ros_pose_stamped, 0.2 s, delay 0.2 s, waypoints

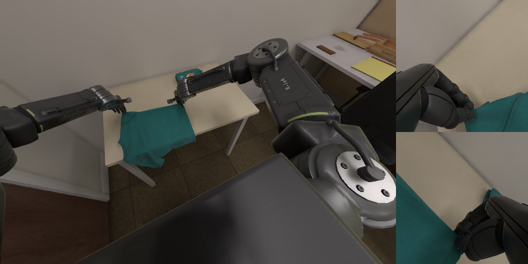R 627 -174 71, 4 0 -100, 100 -4 4, 0, tips 11 39 102, 18 47 106, 3 49 106, -11 40 102, -24 42 92. L 683 101 97, 4 0 -100, -100 4 -4, 0, tips 12 -32 105, 18 -42 105, 5 -41 106, -11 -38 102, -24 -40 92. Base. Camera 113 -31 600, 49 -24 -84, -44 -90 0
right_pose: {position: {x: 0.6267, y: -0.1744, z: 0.0705}, orientation: {x: 0.721, y: 0.693, z: 0.013, w: 0.012}}
right_gripper: {position: 0.0000}
right_thumb: {thumb_x: 0.0106, thumb_y: 0.0393, thumb_z: 0.1016}
right_index: {index_x: 0.0179, index_y: 0.0468, index_z: 0.1057}
right_middle: {middle_x: 0.0033, middle_y: 0.0487, middle_z: 0.1063}
right_ring: {ring_x: -0.0106, ring_y: 0.0402, ring_z: 0.1024}
right_little: {little_x: -0.0236, little_y: 0.0420, little_z: 0.0921}
left_pose: {position: {x: 0.6833, y: 0.1009, z: 0.0968}, orientation: {x: -0.693, y: 0.721, z: -0.014, w: 0.014}}
left_gripper: {position: 0.0000}
left_thumb: {thumb_x: 0.0119, thumb_y: -0.0317, thumb_z: 0.1049}
left_index: {index_x: 0.0180, index_y: -0.0419, index_z: 0.1054}
left_middle: {middle_x: 0.0048, middle_y: -0.0406, middle_z: 0.1061}
left_ring: {ring_x: -0.0107, ring_y: -0.0382, ring_z: 0.1024}
left_little: {little_x: -0.0235, little_y: -0.0401, little_z: 0.0920}
base: {forward: 0.0000, left: 0.0000, turn_left: 0.000}

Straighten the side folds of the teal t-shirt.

right_pose: {position: {x: 0.6280, y: -0.1745, z: 0.0695}, orientation: {x: 0.721, y: 0.693, z: 0.017, w: 0.017}}
right_thumb: {thumb_x: 0.0167, thumb_y: 0.0651, thumb_z: 0.0857}
right_index: {index_x: 0.0162, index_y: 0.0274, index_z: 0.0963}
right_middle: {middle_x: 0.0041, middle_y: 0.0362, middle_z: 0.1004}
right_little: {little_x: -0.0235, little_y: 0.0428, little_z: 0.0921}
left_pose: {position: {x: 0.6847, y: 0.1012, z: 0.0958}, orientation: {x: -0.693, y: 0.720, z: -0.017, w: 0.019}}
left_thumb: {thumb_x: 0.0179, thumb_y: -0.0675, thumb_z: 0.0842}
left_index: {index_x: 0.0153, index_y: -0.0213, index_z: 0.0956}
left_middle: {middle_x: 0.0040, middle_y: -0.0297, middle_z: 0.0998}
left_ring: {ring_x: -0.0107, ring_y: -0.0391, ring_z: 0.1021}
left_little: {little_x: -0.0234, little_y: -0.0409, little_z: 0.0919}
base: {forward: 0.0372, left: 0.0000, turn_left: 0.000}
